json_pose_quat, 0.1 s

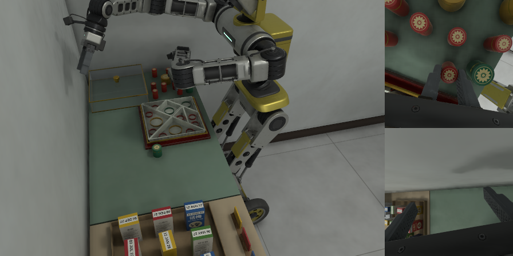R 659 31 1125, 50 40 -77, 9 -91 -41, 110. L 259 -179 809, 2 -22 -97, -99 -10 0, 25. Base. Camera 618 1032 1720, -24 -69 -68, -94 33 0
{"right": {"position": [0.659, 0.031, 1.125], "rotation": [0.213, -0.940, 0.010, -0.265], "gripper": 0.110}, "left": {"position": [0.259, -0.179, 0.809], "rotation": [0.077, 0.738, -0.665, 0.083], "gripper": 0.025}, "base": [0.000, 0.000, 0.000]}

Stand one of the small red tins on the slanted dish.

{"left": {"position": [0.259, -0.166, 0.834], "gripper": 0.000}}
